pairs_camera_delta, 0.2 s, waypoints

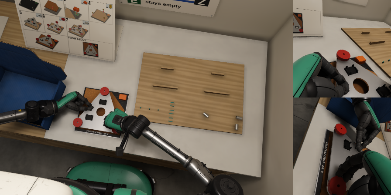R -123 123 1111, 1 31 95, -88 -45 16, 30, tips 16 23 125, 25 69 125, 6 68 125, -10 42 57, -22 41 52. L -238 45 1145, 74 45 50, -35 89 -28, 0, tips 17 -47 123, 17 -54 126, 6 -45 63, -10 -43 56, -22 -42 51. Base. Camera 1146, 0 -31 -95

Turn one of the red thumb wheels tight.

R: position x=+2 y=-2 z=+3 rotation rx=+0.6 ry=+8.7 rz=+25.3 grip=-15 thumb thumb_x=-2 thumb_y=+13 thumb_z=-3 index index_x=-2 index_y=-8 index_z=-2 middle middle_x=+0 middle_y=-7 middle_z=-2 ring ring_x=+0 ring_y=+1 ring_z=-1 little little_x=+0 little_y=+1 little_z=-1 | L: position x=-1 y=+4 z=+11 rotation rx=-0.5 ry=-0.9 rz=+0.2 thumb thumb_x=+4 thumb_y=-35 thumb_z=-22 index index_x=+8 index_y=+43 index_z=-28 middle middle_x=+0 middle_y=+0 middle_z=+0 ring ring_x=+0 ring_y=+0 ring_z=+0 little little_x=+0 little_y=+0 little_z=+0 | base forward=+0 left=+0 turn_left=+0.0
